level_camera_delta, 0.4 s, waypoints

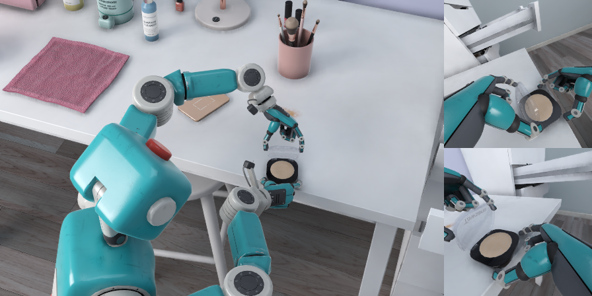R 113 1064 934, 8 50 86, 100 0 -10, 43, tips 11 -5 80, 10 66 80, 4 30 42, -6 27 37, -14 27 34. L 117 1017 984, -4 85 -53, -100 0 9, 42, tips 10 5 80, 11 -66 80, 4 -29 43, -7 -26 38, -14 -26 35. Camera 1072, -1 72 70, 100 1 0

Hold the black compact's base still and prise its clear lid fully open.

R500500500500500500485t499512501i501487501m500500500r500500500l500500500 L503501526504500500485t500487501i500513501m500500501r500500500l501500501
